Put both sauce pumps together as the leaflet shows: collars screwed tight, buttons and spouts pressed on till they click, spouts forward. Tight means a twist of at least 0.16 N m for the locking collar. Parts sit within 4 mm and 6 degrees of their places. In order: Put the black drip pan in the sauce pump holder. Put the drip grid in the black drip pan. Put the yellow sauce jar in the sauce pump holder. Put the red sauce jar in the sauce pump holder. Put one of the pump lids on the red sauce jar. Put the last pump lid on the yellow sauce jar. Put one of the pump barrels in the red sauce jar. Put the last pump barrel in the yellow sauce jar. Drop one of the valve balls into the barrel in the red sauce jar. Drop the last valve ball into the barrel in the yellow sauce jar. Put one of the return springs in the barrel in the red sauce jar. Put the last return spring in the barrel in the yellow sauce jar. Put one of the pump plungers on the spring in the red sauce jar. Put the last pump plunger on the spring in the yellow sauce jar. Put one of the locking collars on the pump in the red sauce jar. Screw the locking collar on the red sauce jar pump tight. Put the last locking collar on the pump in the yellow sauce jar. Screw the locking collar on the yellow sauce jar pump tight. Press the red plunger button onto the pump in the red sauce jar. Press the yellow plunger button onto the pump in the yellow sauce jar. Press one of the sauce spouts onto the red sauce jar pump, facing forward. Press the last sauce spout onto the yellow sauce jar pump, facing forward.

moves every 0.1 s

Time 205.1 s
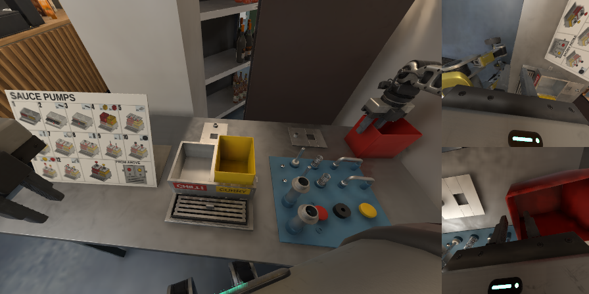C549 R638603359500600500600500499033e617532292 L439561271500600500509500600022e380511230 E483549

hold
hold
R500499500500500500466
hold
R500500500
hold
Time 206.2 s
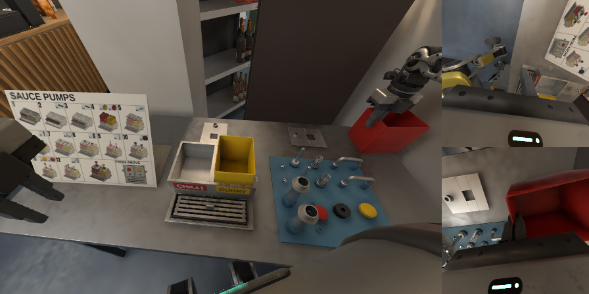C549 R636592359500600500600500501002e619529289 L439561271500600500509500600022e380511230 E483549

R463467496500490499500
R452476495500487499500
R445482495499486500500
R442486494499485501500
R440487494500485501500
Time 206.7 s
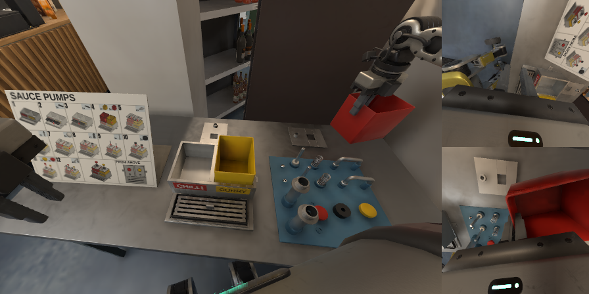C549 R610579356500600500597500525002e622527285 L439561271500600500509500600022e380511230 E483549

R440487493500485500500
R440487492500485500500e492494511
R441487490500485501500e491492513
R442487488500484500500e488493517
R442487487499484500500e485493520
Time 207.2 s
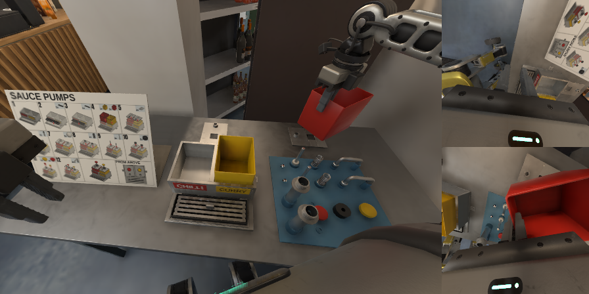C549 R577572351500600501586499552002e618524291 L439560271500600500509500600022e380511230 E483549

R443486486499485500500e483493521
R443487484500485500500e481491521
R444487482500485500500
R445486481500485500500
R445486480500484500500
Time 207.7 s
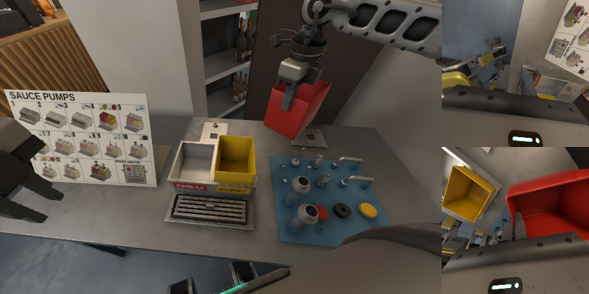C549 R546565341501600500567500574002e606519303 L439560271500600500509500600022e380511230 E483549

R445487479500484501500
R446487477500485501500
R447486476501485500500e464485519
R448486475501485500500
R448487473500485500500
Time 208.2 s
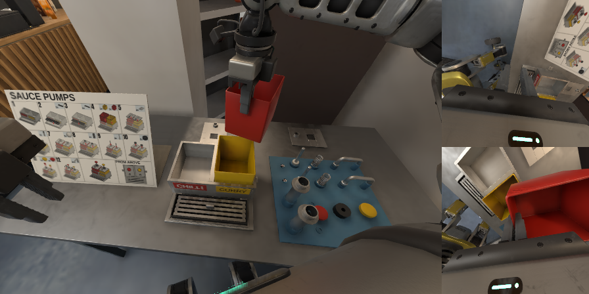C549 R516557328500600500542500591002e586513315 L439560271500600500509500600022e380511230 E483549

R449487472500485500500 L500500500
R450490472500486500500
R450496472500486500500
R456507476501487501500
R466521481501490501500e468505503
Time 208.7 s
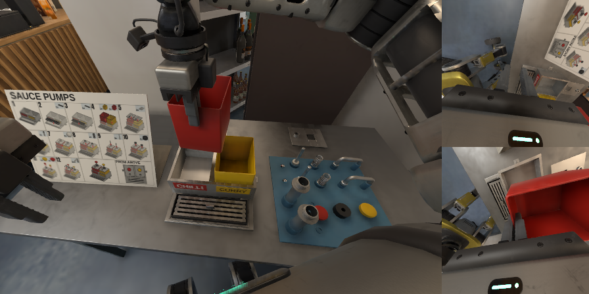C549 R489555313500600500516500599002e560509320 L440560271500600500509500600022e380511230 E483549

R477532487500493500500e478511503
R487539493500496500500e486516503
R494536496
R498526498
R500514500
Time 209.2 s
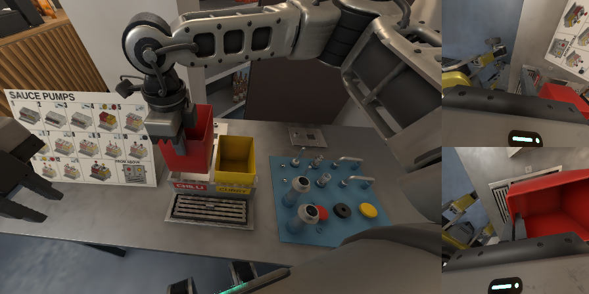C549 R482572308500600499509501600002e553516321 L439560271500600500509500600022e380511230 E483549

R500505501
hold
hold
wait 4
R500504500501499500500
R500509500
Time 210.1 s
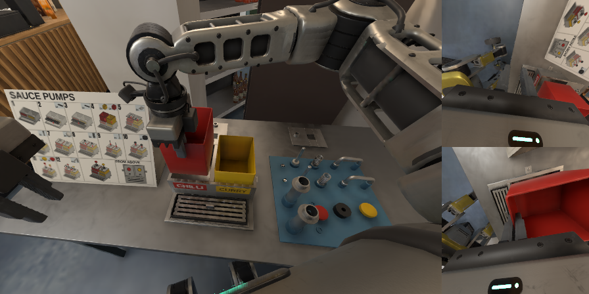C549 R482574309500600500509500600002e553517321 L439560271500600500509500600022e380511230 E483549

R500512499
R500511499
R500507500
R500504501
R500504500
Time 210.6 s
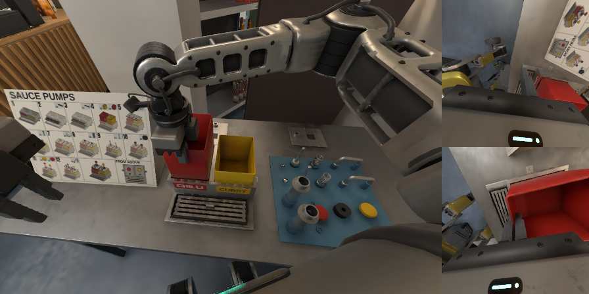C549 R482580309500600500508500600002e553520322 L439560271500600500509500600022e380511230 E483549

R500505500
R500505500
R500505500
R500503500
hold
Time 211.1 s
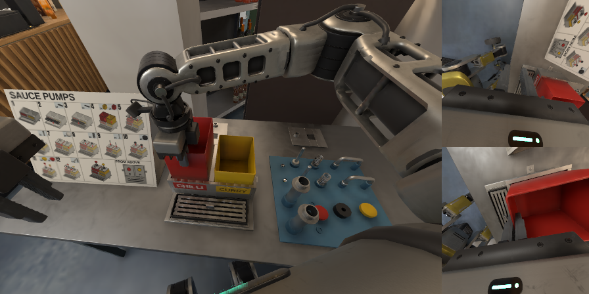C549 R482583309500600500508500600002e552521322 L439560271500600500509500600022e380511230 E483549

hold
R500506500
R500513500
R500520500
R500524500
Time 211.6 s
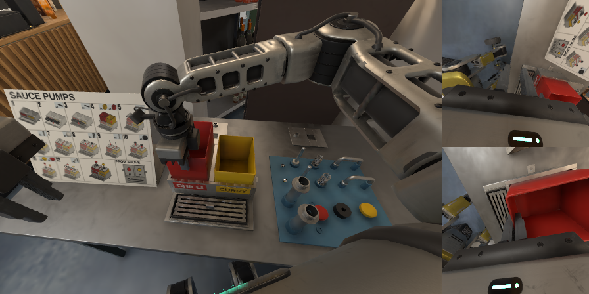C549 R482588309500600500508500600002e552524322 L439560271500600500509500600022e380511230 E483549

R500526500
R500524500
R500518500
R500511500
hold
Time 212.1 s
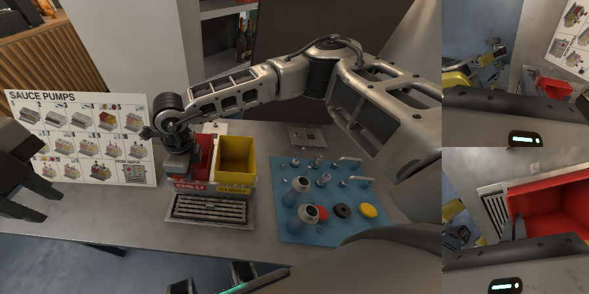C549 R481600309500600500508500600002e551530322 L439560271500600500509500600022e380511230 E483549

R500501500
hold
hold
R500502500500500500540
R500502500500500500540
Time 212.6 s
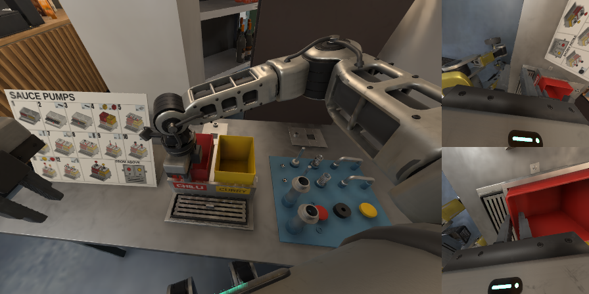C549 R481600309500600500508500600014e551530322 L439560271500600500509500600022e380511230 E483549

R500501500500500500530
hold
R500494500
R500486500
R501475500
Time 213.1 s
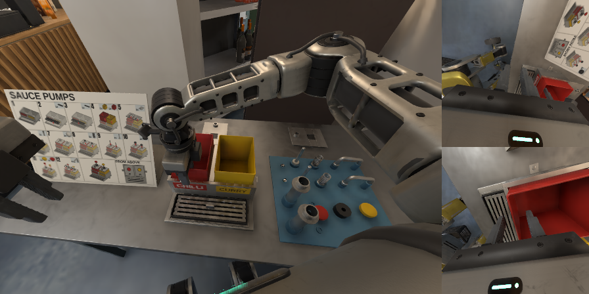C549 R482596309500600500508500600044e551529322 L439560271500600500509500600022e380511230 E483549

R501464501500501499500
R502462505500509499500
R504469513500521500500
R506482521500534500500e509486499
R508494527500544500500e511494500
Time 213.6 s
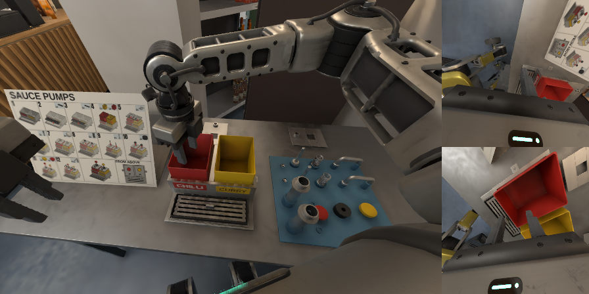C549 R484581316500600500546500589044e555520322 L439560271500600500509500600022e380511230 E483549

R509502531500550500500e511499500
R510505531500551500500
R510505531500551500500
R510505531500551500500
R510506531501551500500
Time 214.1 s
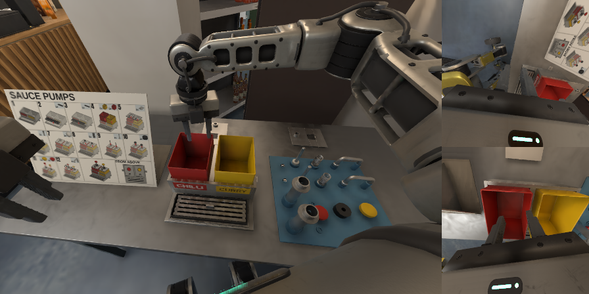C549 R489583331500600499598500521044e560520322 L439560271500600500509500600022e380511230 E483549

R509506531501551499500
R509505531500551500500
R510505531500550500500
R510506531501551500500
R509507531501551500500
